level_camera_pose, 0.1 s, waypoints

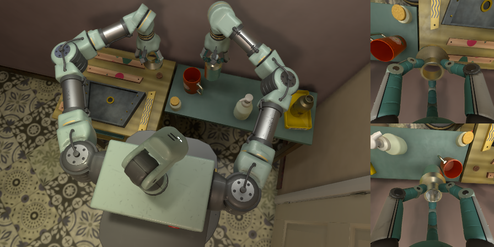R 103 958 590, 0 100 0, -75 0 66, 28, tips 0 -20 146, 20 12 146, -19 12 146. L -155 1018 633, 0 100 0, -94 0 -35, 39, tips 0 27 145, 24 -13 145, -24 -14 145. Base. Camera 1238, -1 95 31, 100 1 0
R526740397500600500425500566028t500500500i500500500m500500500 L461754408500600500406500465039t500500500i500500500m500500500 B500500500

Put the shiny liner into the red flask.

R504737399500600500425500566014t500530482i465479472m536479471 L461754408501600500407501464025t500472485i465521475m534521477 B500499500
